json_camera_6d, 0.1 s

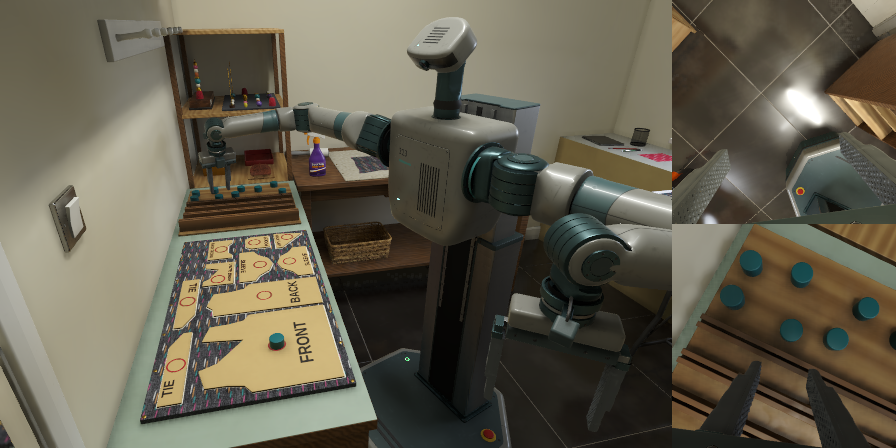R -467 -146 1668, -11 76 65, 87 -24 43, 54. L 298 263 609, 1 90 44, -92 -17 36, 128. Base. Camera 679, -1 -90 -44
{"right": {"position": [-0.467, -0.146, 1.668], "rotation": [-0.477, -0.611, 0.632, 0.871, -0.236, 0.430], "gripper": 0.054}, "left": {"position": [0.298, 0.263, 0.609], "rotation": [-0.398, 0.403, -0.824, -0.918, -0.167, 0.361], "gripper": 0.128}, "base": [0.000, 0.000, 0.000]}

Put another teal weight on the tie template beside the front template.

{"right": {"position": [-0.486, -0.154, 1.711], "rotation": [-0.442, -0.639, 0.629, 0.888, -0.211, 0.410], "gripper": 0.054}, "left": {"position": [0.298, 0.263, 0.609], "rotation": [-0.398, 0.404, -0.824, -0.918, -0.167, 0.361], "gripper": 0.128}, "base": [0.000, 0.000, 0.000]}
